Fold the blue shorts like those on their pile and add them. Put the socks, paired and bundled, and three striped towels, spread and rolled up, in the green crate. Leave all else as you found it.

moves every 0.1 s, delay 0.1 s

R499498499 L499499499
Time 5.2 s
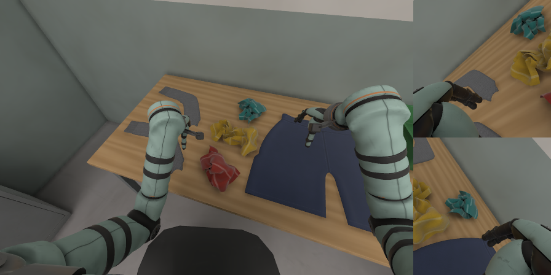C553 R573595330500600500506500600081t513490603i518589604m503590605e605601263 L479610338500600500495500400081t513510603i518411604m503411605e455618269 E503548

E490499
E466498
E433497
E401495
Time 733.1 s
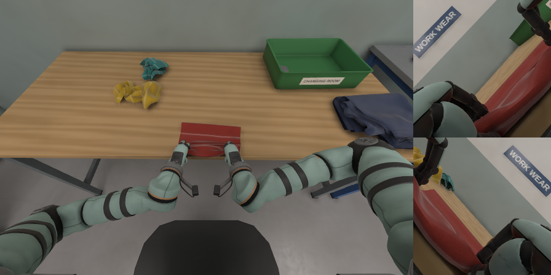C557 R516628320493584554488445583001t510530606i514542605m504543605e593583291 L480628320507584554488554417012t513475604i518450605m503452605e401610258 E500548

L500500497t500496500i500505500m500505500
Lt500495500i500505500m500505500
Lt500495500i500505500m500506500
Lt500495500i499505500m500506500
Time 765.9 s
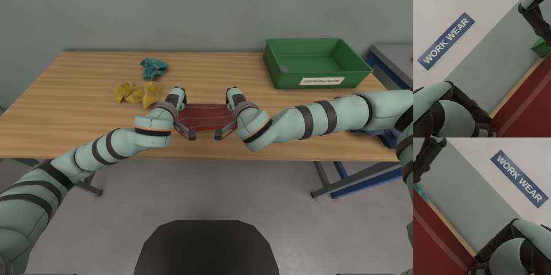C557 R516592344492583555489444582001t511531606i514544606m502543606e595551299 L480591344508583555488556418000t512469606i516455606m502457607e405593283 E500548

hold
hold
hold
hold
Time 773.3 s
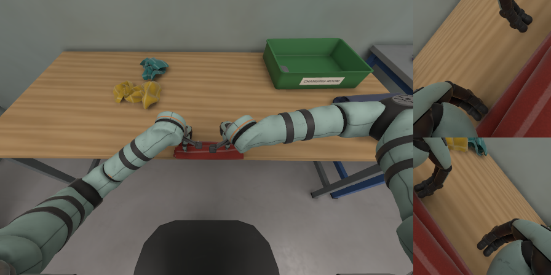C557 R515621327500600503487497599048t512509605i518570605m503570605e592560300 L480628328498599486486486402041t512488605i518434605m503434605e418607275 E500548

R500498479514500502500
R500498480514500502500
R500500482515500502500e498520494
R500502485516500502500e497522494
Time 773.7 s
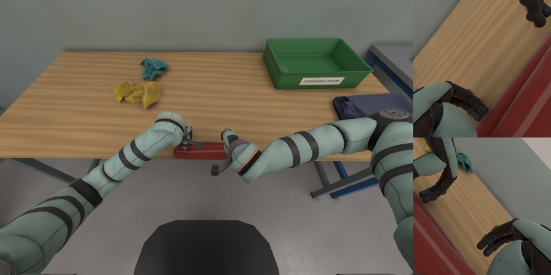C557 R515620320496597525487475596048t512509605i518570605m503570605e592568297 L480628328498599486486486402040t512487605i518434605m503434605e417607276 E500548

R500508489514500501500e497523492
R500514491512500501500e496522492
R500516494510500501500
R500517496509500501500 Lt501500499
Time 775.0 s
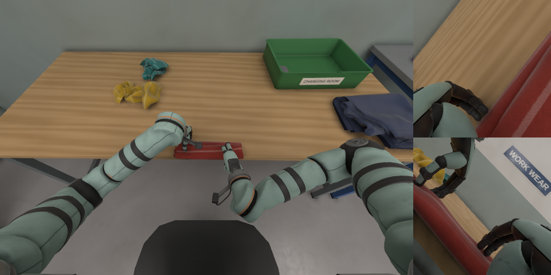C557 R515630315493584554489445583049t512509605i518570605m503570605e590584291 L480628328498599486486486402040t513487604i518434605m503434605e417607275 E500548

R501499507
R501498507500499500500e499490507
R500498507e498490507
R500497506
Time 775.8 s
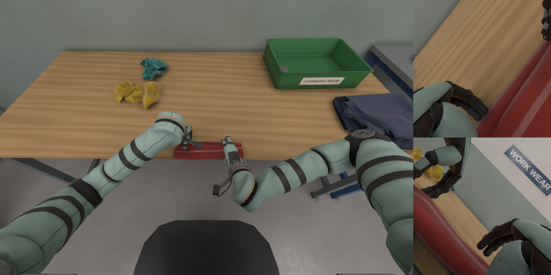C557 R516628320492584554488446583049t512509605i518570605m503570605e590579294 L480628328498599486486486402040t513487605i518434605m503434605e417607275 E500548

R499493504
R499495505
R500497503
hold
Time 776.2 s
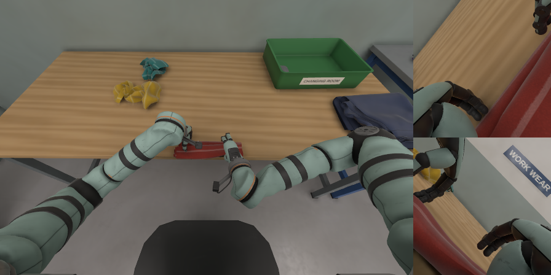C557 R515625322492584554488446583049t512509605i518570605m503570605e590577295 L480628328498599486486486402040t513487604i518434605m503434605e417607275 E500548

R500498499
hold
Rt500504500i500497500m500497500
R500499498t500506500i500495500m500495500
R500500497i500495500m500495500
R500500497t500505500i500495500m500495500
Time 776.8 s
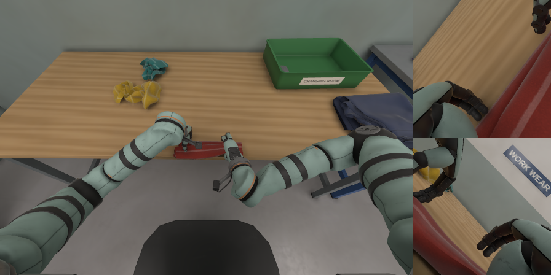C557 R516625322492584554488446583044t512511605i517567605m503568605e591577295 L480628328498599486486486402041t513487604i518434605m503434605e417607275 E500548

R500500497t500504500i500495500m500495500
R500500497t500504500m500495500
R501500497t500504500i500496500m500495500
R501501497t500504500i500496500m500495500
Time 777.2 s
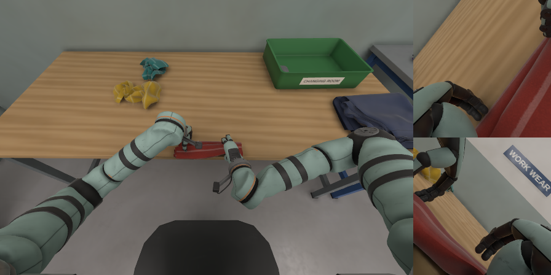C557 R516626321492584554488446583033t513516605i517562605m503562605e591578295 L480628328498599486486486402041t513487604i518434605m503434605e417607275 E500548

R500501497t500505500i500496500m500495500e498499501
R500500497500500499500t500505500i500496500m500495500e497499502
R500500497t500505500i500496500m500495500e499500501
R500500497t500505500i500496500m500495500e500502499
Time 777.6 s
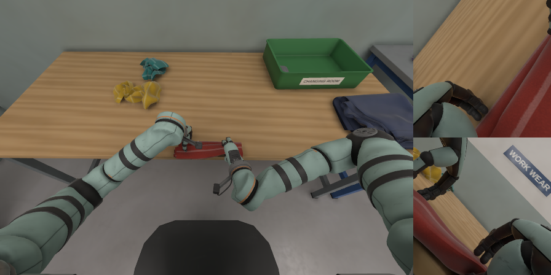C557 R516627321493584554488446583023t513521605i517557605m503556605e590578295 L480628328498599486486486402041t513487604i518434605m503434605e417607275 E500548

R500500497t500505500i500496500m500495500e500501499
R500500496t500505500i500496501m500494500e499501500
R500500496t500506499i500496500m500494499
R500500497t500507499i500494500m500493499
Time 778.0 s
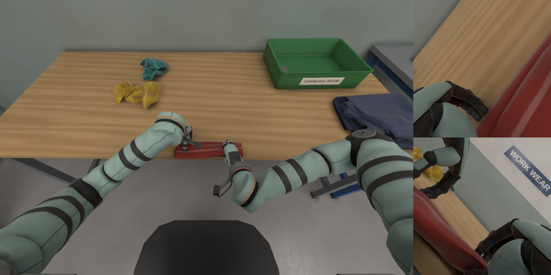C557 R516627320493584554488446583015t513525605i517553606m503551606e590579294 L480628328498599486486486402041t513487604i518434605m503434605e417607275 E500548

R500500498t500508499i500492499m500493499
R500500498t500503499m500498499
Ri500492499
Ri500493499
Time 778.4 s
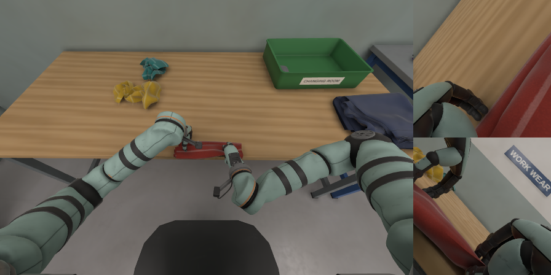C557 R516628319493584554488446583006t513529605i518548606m503546606e590580294 L480628328498599486486486402041t513487604i518434605m503434605e417607275 E500548

Ri500493499
Ri500494498
Rt500504499i500497499m500499500
Rt501510497i499494497m501497498
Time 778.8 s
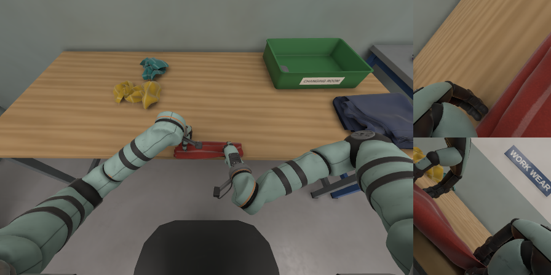C557 R516628319493584554488446583006t513527605i518543606m503547605e590580294 L480628328498599486486486402041t513487604i518434605m503434605e417607275 E500548

Rt501516495i499491496m501495498
Rt502516495i499489496
hold
Rt501514495m500496498
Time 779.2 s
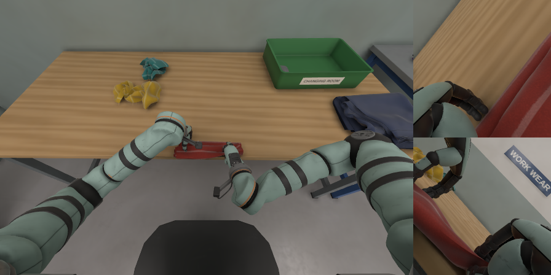C557 R516628319493584554488446583002t513530604i519543606m504546605e590580294 L480628328498599486486486402041t513487604i518434605m503434605e417607275 E500548

Rt501516495i497489495m500494498
hold
L501497500501500500500t500504500i500496500m500496500
Rt501517494i496488495 L501493501502500500500
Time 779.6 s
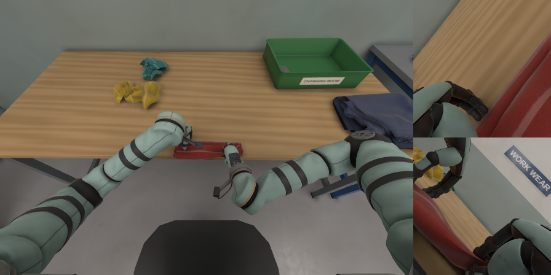C557 R516628319493584554488446583002t514529605i520542606m504545605e590580294 L480628328498599486486486402041t513487604i518434605m503434605e417607275 E500548

L501488501503499499500
L501484501505499499500
L501484498508500499500
Rt503517494i502487495m500495498 L501488494512500499500
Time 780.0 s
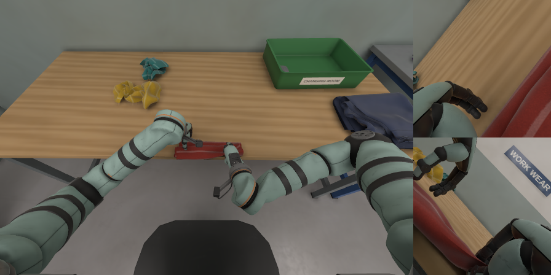C557 R516628319493584554488446583002t511529605i515543605m504545605e590580294 L480625329499599490487490401048t513491604i518431605m503430605e418607276 E500548

L500492489514500498500
L500495483515500498500
L500497480515500498500
L500498479514500498500
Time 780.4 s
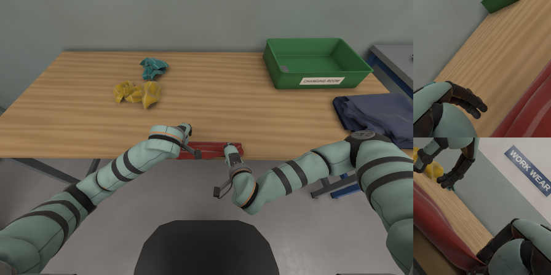C557 R516628319493584554488446583002t511529605i514542605m504544605e590580294 L481620325501599511487511402048t513491604i518430605m503430605e414609271 E500548

L499499480514500498500
L500500483515500498500
L500504487515500498500
L500510490513500498500
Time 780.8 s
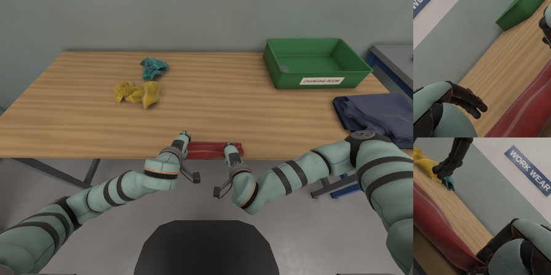C557 R516628319493584554488446583002t511529605i514542605m504544605e590580294 L481620319504595531488531406048t513491604i518430605m503430605e408611263 E500548

L500515492511501499500e487495493
L499517495510501499500e489495495
L499516497508500499500e493498495
L500512498505500499500
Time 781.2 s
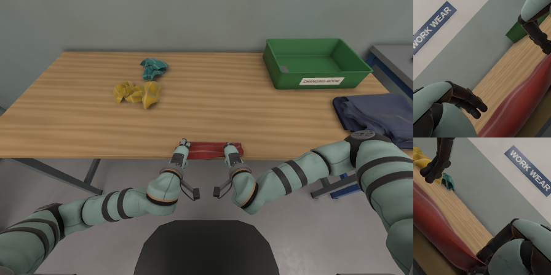C557 R516628319493584554488446583002t511529605i514542605m504544605e590580294 L481626315507586550488550414048t513491604i518430605m503430605e402610259 E500548

L500506498
L500502498501500500500
hold
hold
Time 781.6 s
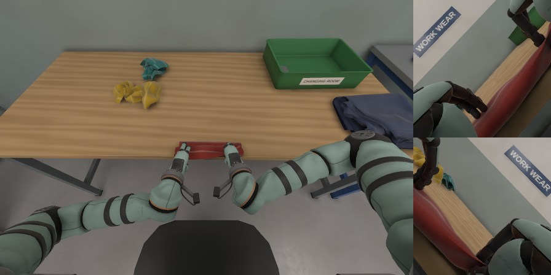C557 R516628319493584554488446583002t511529605i514542605m504544605e590580294 L481630315507584554489554417048t513491604i518430605m503430605e401610258 E500548

L500498500
hold
hold
L500498500
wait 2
L500499503
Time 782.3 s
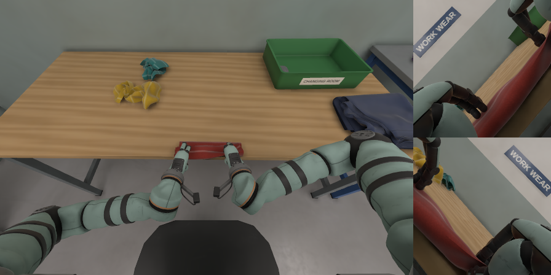C557 R516628319493584554488446583002t511529605i514542605m504544605e590580294 L481629315507584554489555417048t513491604i518430605m503430605e401610258 E500548

L500499506
L500499507
L499499507
L499498506
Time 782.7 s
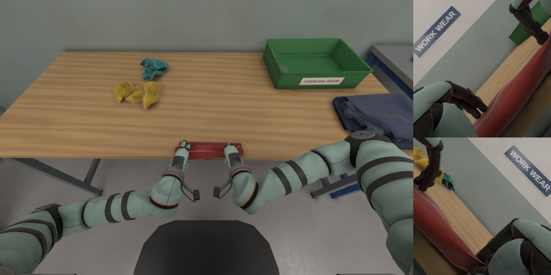C557 R516628319493584554488446583002t511529605i514542605m504544605e590580294 L481630318507584554489555417048t513491604i518430605m503430605e401609259 E500548

L500496506
L501494504
L500492502
L500492501
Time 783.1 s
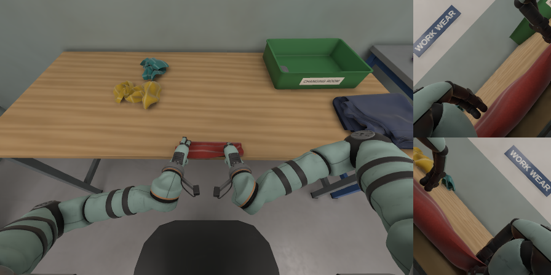C557 R516628319493584554488446583002t511529605i514542605m504544605e590580294 L481629320507584554489555417048t513491604i518430605m503430605e402609261 E500548

L500492502e499496507
L500493504e499495508
L500495505e500497506
L500497503e500499503
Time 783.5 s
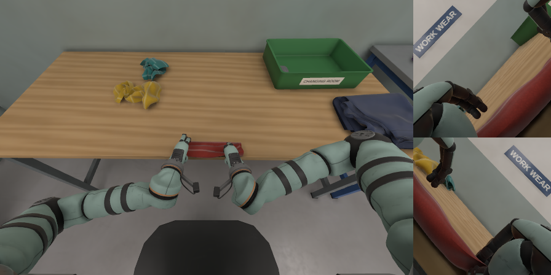C557 R516628319493584554488446583002t511529605i514542605m504544605e590580294 L480626322507584554489555417048t513491604i518430605m503430605e401607263 E500548

hold
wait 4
L501499499
hold
hold
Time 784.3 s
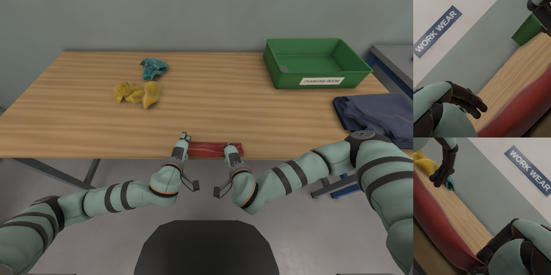C557 R516628319493584554488446583002t511529605i514542605m504544605e590580294 L481625323507584554489555417048t513491604i518430605m503430605e402607263 E500548

hold
L500499498t500494500i500505500m500505500
L499500497
L499500496i500505500
L500500496t500496500i500505500m500505500
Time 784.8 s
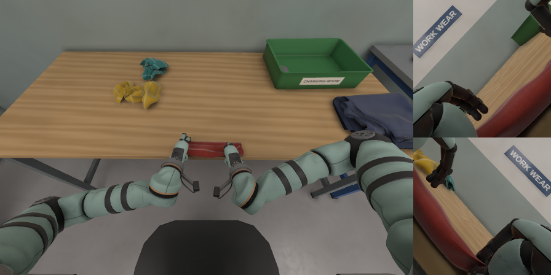C557 R516628319493584554488446583002t511529605i514542605m504544605e590580294 L480626322507584554489555417040t513487604i518434605m503434605e402607263 E500548

L500500497500501500500t500496500i500505500m500505500
L500500497i500505500
L500500497t500497500i500505500m500504500
L500500497t500497500i500505500m500504500
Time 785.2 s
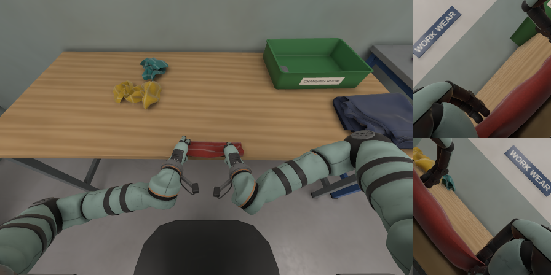C557 R516628319493584554488446583002t511529605i514542605m504544605e590580294 L480627321508584554488554417031t513483604i518440605m503439605e401607262 E500548

L500500497t500497500i500505500m500504500
L500500497t500497500i500505500m500504500
L499500497t500497500i500505500m500504500
L499500496t500497500i500506500m500504500
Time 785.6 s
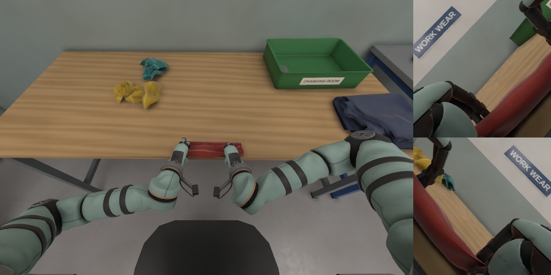C557 R516628319493584554488446583002t511529605i514542605m504544605e590580294 L480627320508584554488554417023t513480604i518446605m503444605e401608262 E500548

L500500496t500496500i500506500m500504500
L500501497i500506499m500504500
L500501497t500496500i500506499m500505500
L499500497t500496500i500506500m500505500
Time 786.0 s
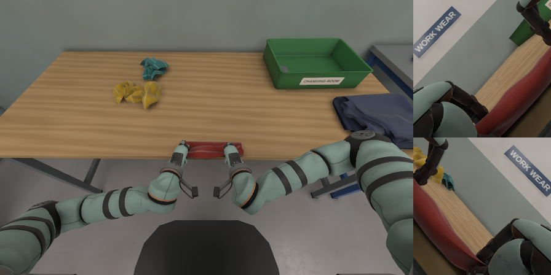C557 R516628319493584554488446583002t511529605i514542605m504544605e590580294 L480628319508584554488554417014t513477604i518452605m503449605e400608261 E500548

Lt499496500m500505500
Lt499495500i500506499m500505500
Lt499495500i500507498m500505500
Lt500493500i500507498m500505500
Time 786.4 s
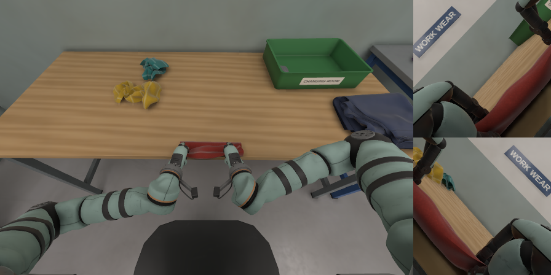C557 R516628319493584554488446583002t511529605i514542605m504544605e590580294 L480628318508584554488554417008t513475605i518455606m503454605e400608260 E500548

Lt500497499i500502499m500506499
Lm500506499
Lt500491498i499505498m500503498
Lt500484496i499508497m501503498
